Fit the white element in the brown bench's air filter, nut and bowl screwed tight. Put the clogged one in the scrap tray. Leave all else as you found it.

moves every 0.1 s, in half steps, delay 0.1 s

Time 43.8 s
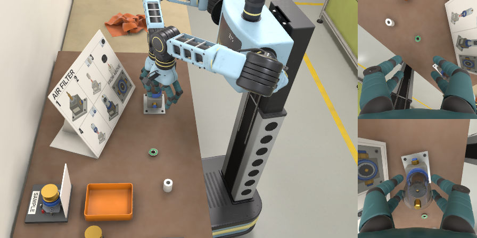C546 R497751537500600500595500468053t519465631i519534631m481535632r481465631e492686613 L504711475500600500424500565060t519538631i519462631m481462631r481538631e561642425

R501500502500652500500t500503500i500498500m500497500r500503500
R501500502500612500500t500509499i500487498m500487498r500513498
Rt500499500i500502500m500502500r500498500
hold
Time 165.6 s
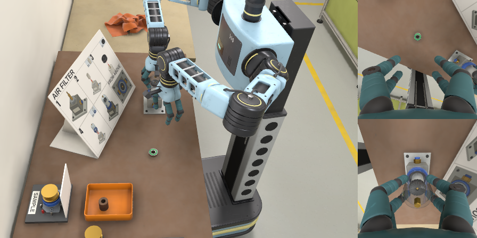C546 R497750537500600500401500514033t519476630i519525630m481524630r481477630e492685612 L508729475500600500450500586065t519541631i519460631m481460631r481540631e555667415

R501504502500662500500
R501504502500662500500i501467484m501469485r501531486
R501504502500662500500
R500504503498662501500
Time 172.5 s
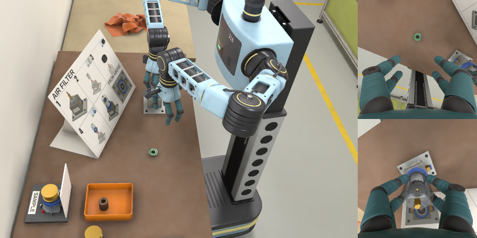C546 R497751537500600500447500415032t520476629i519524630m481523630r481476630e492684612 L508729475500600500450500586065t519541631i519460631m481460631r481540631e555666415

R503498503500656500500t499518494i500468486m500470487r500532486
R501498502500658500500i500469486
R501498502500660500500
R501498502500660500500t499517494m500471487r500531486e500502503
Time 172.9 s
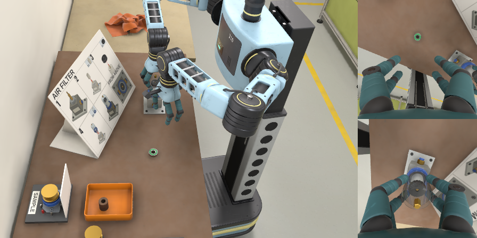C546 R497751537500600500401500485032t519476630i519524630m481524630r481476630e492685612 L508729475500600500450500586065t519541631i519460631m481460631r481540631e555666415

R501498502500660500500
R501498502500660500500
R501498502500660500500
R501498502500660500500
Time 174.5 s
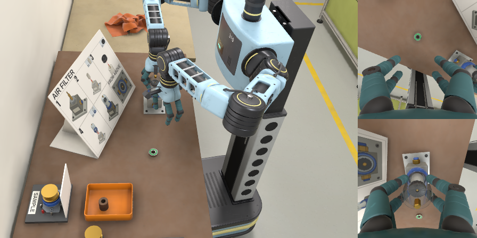C546 R497751537500600500598500479032t519476629i519524630m481524630r481476630e493690613 L508729475500600500450500586065t519541631i519460631m481460631r481540631e555666415

R500498503500660500500
R500498503500652500500t500513496i500476491m500477492r500524491
R503498503500610500500t500505499i500492498m500492498r500509498
Rt500499500i500501500m500501500r500499500
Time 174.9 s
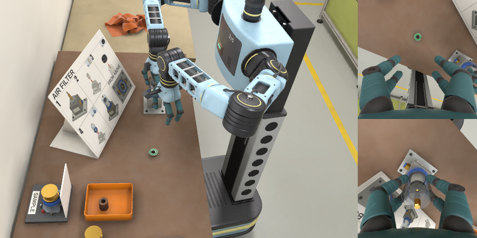C546 R497751537500600500552500414033t519476630i519525630m481524630r481476630e493692613 L508729475500600500450500586065t519541631i519460631m481460631r481540631e555666415

R503498503500524500500t500498500i500502500m500502500r500498500
R501498502500504500500t500499500i500499500m500499500r500499500
R501500502500496500500t500498500i500501500m500501500r500498500
R501500502500484500500t500494500i500505500m500505500r500494500
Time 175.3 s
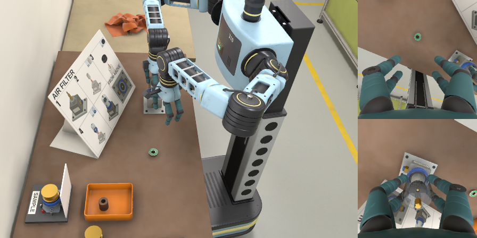C546 R497751537500600500543500410037t519474630i519527631m481527631r481474630e493692613 L508729475500600500450500586065t519541631i519460631m481460631r481540631e555666415

R501500502500444500500t499491501i500508500m500508500r500491500e498490501
R501500502500400500500t499494501i500509500m500509500r500493500
R503498500500366500500i500504500m500505500
R503498500500350500500m500502500
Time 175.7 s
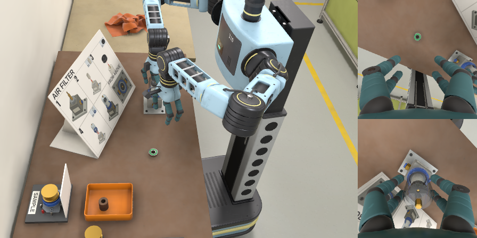C546 R497751537500600500577500436053t519466631i519535631m481535631r481466630e493690613 L508729475500600500450500586065t519541631i519460631m481460631r481540631e555666415

R503498500500344500500t500499500
R503500500500342500500r500500501e497486497
R501500502500342500500
R501500502498340501500
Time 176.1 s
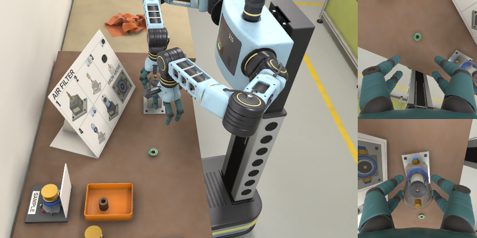C546 R497751537501600500599499517053t519465631i519535631m481535631r481466631e493689613 L508729475500600500450500586065t519541631i519460631m481460631r481540631e555666415

R501498502498340501500
R503498500498340501500
R503498500501340502500
R503500500501342502500
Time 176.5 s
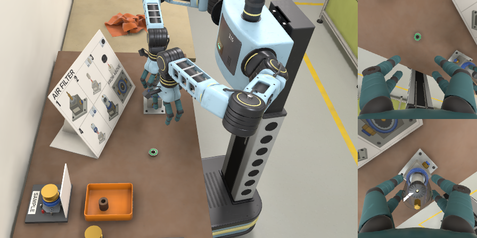C546 R497751537500600500559500581053t519465631i519535631m481535631r481466631e493688613 L508729475500600500450500586065t519541631i519460631m481460631r481540631e555666415

R501500502500342500500e499490498
R501500502500342500500
R501498502498340501500
R501498502498340501500
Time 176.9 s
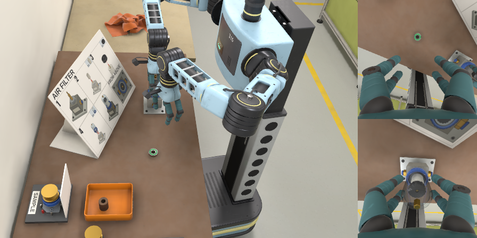C546 R497751537500600500465500594053t519465631i519535631m481535631r481466631e492686612 L508729475500600500450500586065t519541631i519460631m481460631r481540631e555666415

R501498502500340500500
R503500500500340500500e498488501
R503500500500342500500
R502498499500342500500
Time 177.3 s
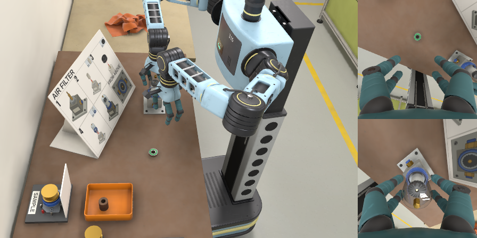C546 R497751537500600500406500533053t519465631i519535631m481535631r481466631e492685612 L508729475500600500450500586065t519541631i519460631m481460631r481540631e555666415

R501498502500342500500
R501498502500340500500
R501500502500340500500
R501500502500340500500r500501500e499494498
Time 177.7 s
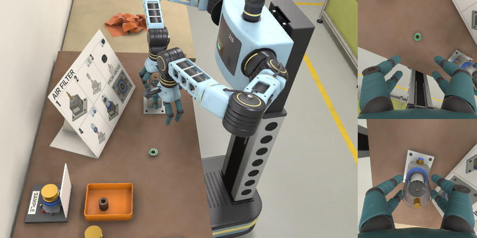C546 R497751537500600500414500448053t519465631i519535631m481535631r481466631e492684612 L508729475500600500450500586065t519541631i519460631m481460631r481540631e555666415

R503500500500340500500t500506499i500491499m500491499r500510498
R503498500500350500500t500503501i500497501m500497501r500502500
R503498500500390500500t500509499i500487498m500487498r500513497
Rt500499501i500501501m500501501r500497501
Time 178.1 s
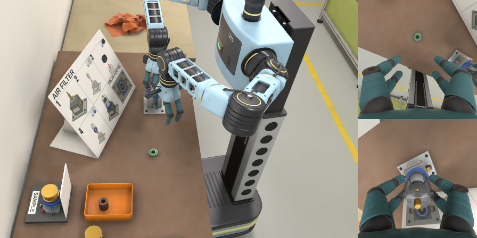C546 R497751537500600500479500402043t519470631i519529631m481530631r481471631e492684612 L508729475500600500450500586065t519541631i519460631m481460631r481540631e555666415

R501500502500474500500
Ri500505501m500505501r500494501
Ri500503500r500497500
hold
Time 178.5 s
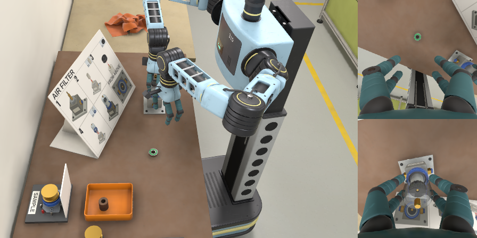C546 R497751537500600500490500401046t519468631i519531631m481531631r481469631e492684612 L508729475500600500450500586065t519541631i519460631m481460631r481540631e555666415

Rt500501500i500499500m500499500r500501500
Rt500506499i500490499m500491499r500509499
Rt500505500i500495500m500495500r500505500
R501498502500502500500t500502500i500497500m500497500r500503500
R501498502501504502500t500507498i500489497m500489497r500511497
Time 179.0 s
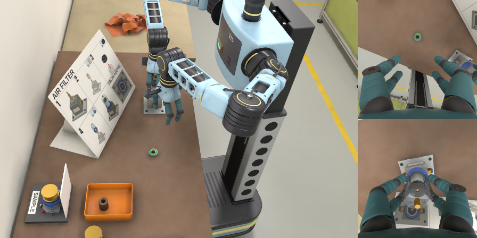C546 R497751537500600500490500401039t519472631i519528631m481527631r481473631e492684612 L508729475500600500450500586065t519541631i519460631m481460631r481540631e555666415

R501498502500506500500t500516494i500475491m500475491r500525491
R501500502500516500500t500525490i500463482m500463482r500536483
R501498502500556500500i500464483m500465483r500534484
R503498500500600500500t500516495i500472489m500473489r500525490e497500500
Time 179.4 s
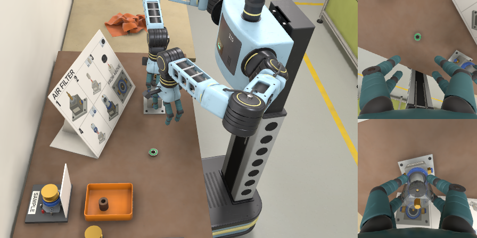C546 R497751537500600500479500402033t519476629i519525630m481524630r481477630e492684612 L508729475500600500450500586065t519541631i519460631m481460631r481540631e555666415

R503498500500634500500t500514496i500475491m500476491r500521492
R503498500500650500500t499517495i500472489m500473489r500525490
R503498500500656500500t499519494i500468487m500469487r500529488
R503498500500660500500t499522492i500465484m500466484r500532485e499500498
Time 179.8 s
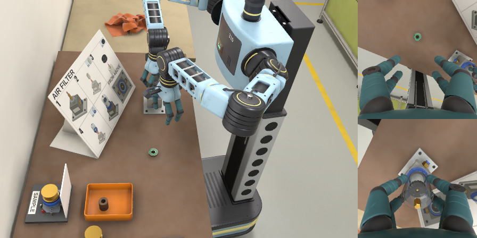C546 R497751537500600500417500444033t519475630i519525630m481524630r481477630e492685612 L508729475500600500450500586065t519541631i519460631m481460631r481540631e555666415

R501498502500660500500
R501498502500660500500i500466484m500467485
R500498500500660500500
R500498500500660500500
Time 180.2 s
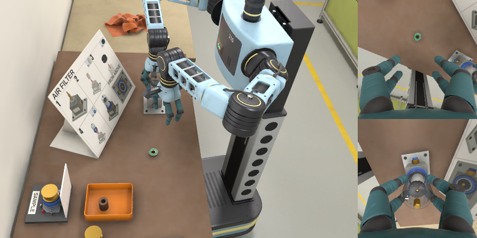C546 R497751537500600500404500528033t519475630i519524630m481524630r481477630e492685612 L508729475500600500450500586065t519541631i519460631m481460631r481540631e555667415

R500498500500660500500
R500498500500660500500
R500498500501660502500e500504503
R500498500501660502500
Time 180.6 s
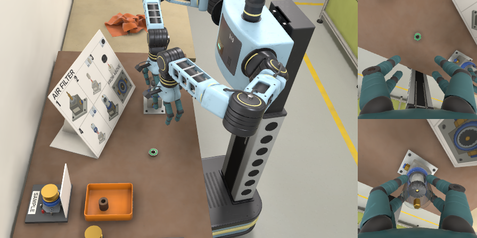C546 R497752537501600500461500592033t519475630i519524630m481524630r481477630e492687613 L508729475500600500450500586065t519541631i519460631m481460631r481540631e555666415

R500498500501658502500
R498498501500658500500
R500498503500660500500e501504504
R500498503500660500500
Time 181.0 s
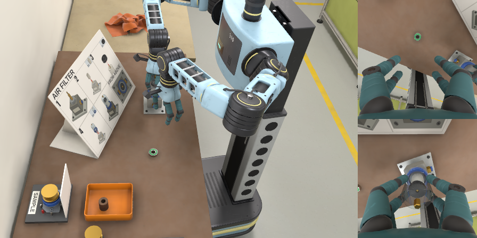C546 R497752537500600500545500589033t519475630i519524630m481524630r481477630e493688613 L508729475500600500450500586065t519541631i519460631m481460631r481540631e555666415

R500498503500660500500t499521493i500467485m500468486
R500498503500660500500
R500498503500660500500
R500498503500660500500e500504500
